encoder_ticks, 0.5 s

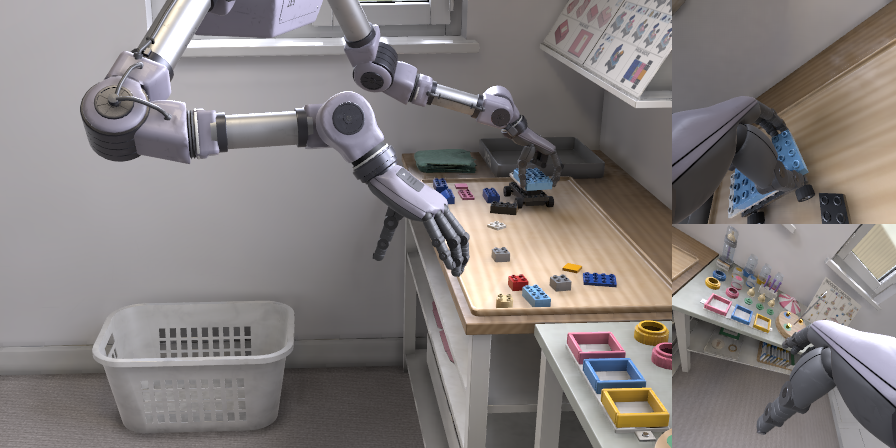R joints -24 51 126 27 -58 32, 397 -406 254, 0 0 -100, 100 0 0, 96, tips 15 -12 123, 26 105 124, 5 106 125, -16 106 122, -40 102 103. L joints 7 33 62 27 -36 14, 471 591 80, 3 -2 -100, -91 -41 -2, 57, tips 15 -9 124, 24 -81 125, 5 -81 125, -12 -43 56, -28 -40 51. Torso joints 736. Base. Camera 655 -1571 732, -29 89 -34, 95 31 -1
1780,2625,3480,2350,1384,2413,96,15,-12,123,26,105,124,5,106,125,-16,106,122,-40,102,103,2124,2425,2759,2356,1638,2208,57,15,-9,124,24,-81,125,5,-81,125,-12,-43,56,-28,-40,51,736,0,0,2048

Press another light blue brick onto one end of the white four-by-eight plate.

1780,2624,3479,2350,1383,2413,96,15,-12,123,26,105,124,5,106,125,-16,106,122,-40,102,103,2110,2438,2794,2356,1619,2226,42,17,-55,112,22,-58,120,5,-60,119,-12,-43,56,-27,-40,51,736,0,0,2048
